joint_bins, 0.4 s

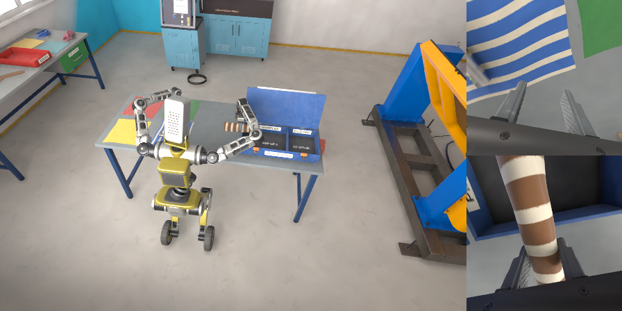R joints 137 62 -120 95 -68 101 118, 418 -356 143, 0 0 -100, -100 -1 0, 37. L joints 128 21 -125 77 -43 76 95, 503 98 123, 0 -17 -99, 81 -57 10, 50. Torso joints 231. Base. Camera -1032 -460 1386, 68 7 -73, 13 -99 2

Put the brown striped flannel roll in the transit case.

129 147 127 106 109 141 93 71 128 128 128 128 128 128 128 116 128 128 128 128
